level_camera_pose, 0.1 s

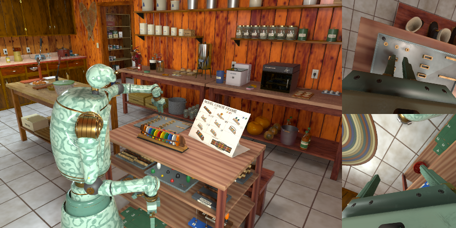R -97 951 1052, 0 100 0, -15 0 99, 110. L -82 681 1975, 19 94 27, 81 1 -59, 20. Base. Camera 1569, 0 34 94, 100 0 0
R476738513500600500485500599110 L480670744519594527581501441020 B500500500

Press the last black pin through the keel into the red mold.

L477672756520594527581500441020
